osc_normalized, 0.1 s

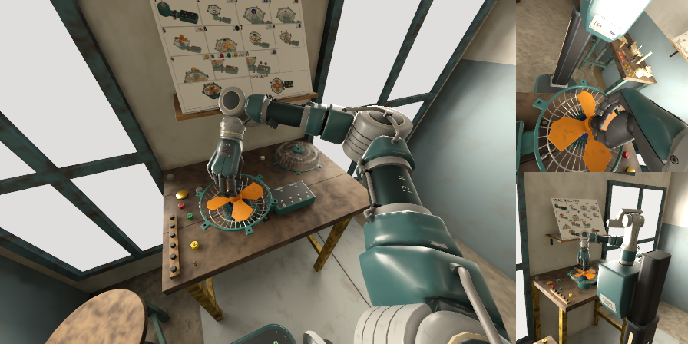R 410 -83 145, 0 0 -100, -80 60 0, 21, tips 15 28 124, 24 64 125, 6 64 125, -10 40 63, -21 39 57. Base. Head -21 43. Camera 70 -32 498, 71 -26 -66, -36 -93 -2

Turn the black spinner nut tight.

[0.003, 0.002, -0.001, -0.001, -0.001, -0.169, 0.86, 0.000, 0.000, 0.000, -0.001, -0.004, 0.006, 0.000, 0.000, 0.000, 0.000, 0.000, -0.007, 0.000, 0.000, 0.000, 0.000, 0.000, 0.000, 0.000, 0.000]
